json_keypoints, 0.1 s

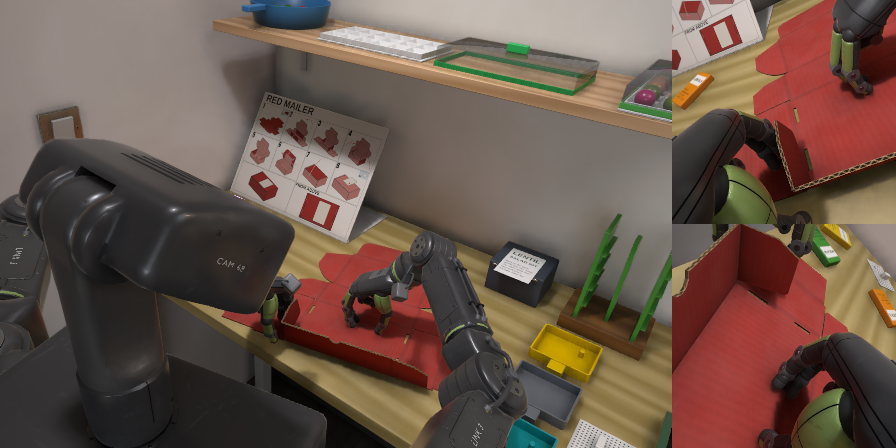R 595 -19 18, 1 -1 -100, 8 100 0, 36, tips 15 21 124, 24 72 125, 6 72 125, -10 40 67, -22 39 60. L 491 119 42, 9 -16 -98, -99 -15 -7, 47, tips 15 -16 124, 24 -78 125, 6 -77 125, -10 -40 66, -21 -39 60. Base. Camera -199 -249 715, 81 31 -50, 39 -92 6
{"right": {"points": [593.5, -18.4, 137.6, 592.3, -47.1, 17.7, 596.7, 8.9, 17.5], "thumb": [15.1, 21.0, 124.4], "index": [23.7, 72.3, 125.4], "middle": [6.4, 72.1, 125.3], "ring": [-10.1, 39.9, 66.6], "little": [-21.8, 38.9, 60.0]}, "left": {"points": [479.7, 138.7, 159.9, 457.5, 114.1, 39.8, 523.5, 124.0, 44.2], "thumb": [15.1, -15.8, 124.4], "index": [23.5, -78.1, 125.4], "middle": [6.0, -77.4, 124.9], "ring": [-9.9, -40.0, 65.9], "little": [-21.2, -38.8, 59.9]}, "base": [0.0, 0.0, 0.000]}

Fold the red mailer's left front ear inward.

{"right": {"points": [592.9, -15.0, 119.3, 590.8, -52.5, 0.7, 596.2, 13.0, -1.9], "thumb": [15.2, 20.8, 124.4], "index": [24.8, 91.2, 126.5], "ring": [-10.3, 40.3, 66.0], "little": [-21.5, 38.9, 60.1]}, "left": {"points": [477.7, 110.8, 168.6, 452.2, 100.7, 47.1, 518.7, 103.7, 51.2], "thumb": [15.5, -15.5, 124.3], "index": [24.4, -77.8, 126.1], "ring": [-10.0, -40.4, 65.9], "little": [-20.6, -38.8, 59.2]}, "base": [0.0, -0.1, 0.000]}
